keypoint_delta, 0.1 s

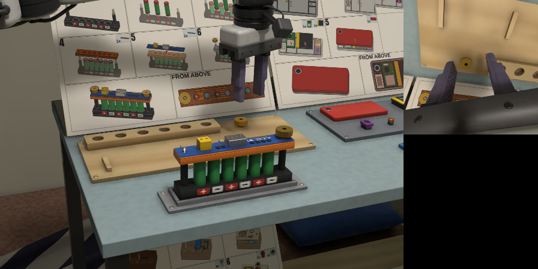R 89 348 962, 0 100 0, -73 0 -68, 42. Base. Camera 438, 1 41 91, 100 -1 0

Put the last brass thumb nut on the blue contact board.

R495509523483500513515500489 B500500500
